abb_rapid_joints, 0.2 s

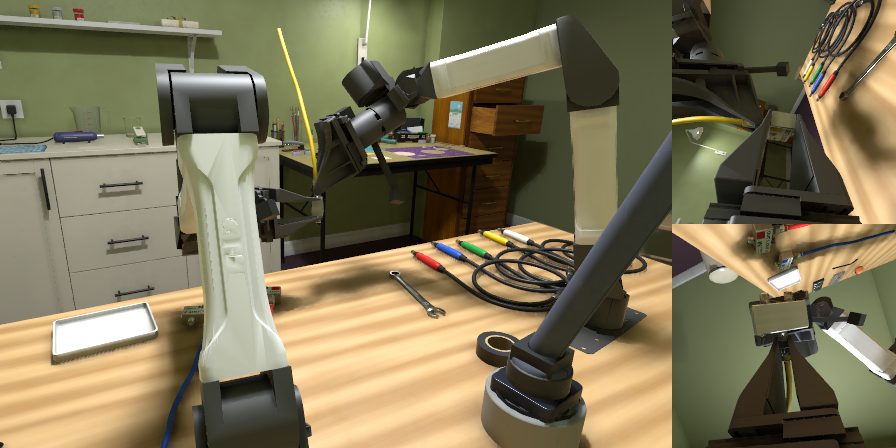R joints 25 12 95 26 43 -24, 416 -8 183, 14 88 -46, -96 23 15, 11. L joints 16 31 118 -56 10 98, 391 20 158, -11 -99 -1, -18 3 -98, 27. Camera -194 421 363, 76 -58 -31, -60 -80 2
T_ROB_R: MoveAbsJ [25.3,11.6,95.3,25.9,42.9,-24.4], vmax, fine, tool0;
T_ROB_R: g_MoveTo 10.8;
T_ROB_L: MoveAbsJ [16.4,30.8,117.5,-55.9,10.1,97.9], vmax, fine, tool0;
T_ROB_L: g_MoveTo 27.0;

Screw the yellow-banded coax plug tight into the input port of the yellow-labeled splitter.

T_ROB_R: MoveAbsJ [29.8,5.4,102.1,18.7,59.5,-11.3], vmax, fine, tool0;
T_ROB_R: g_MoveTo 8.7;
T_ROB_L: MoveAbsJ [16.4,30.8,117.5,-56.0,9.7,97.8], vmax, fine, tool0;
T_ROB_L: g_MoveTo 17.0;
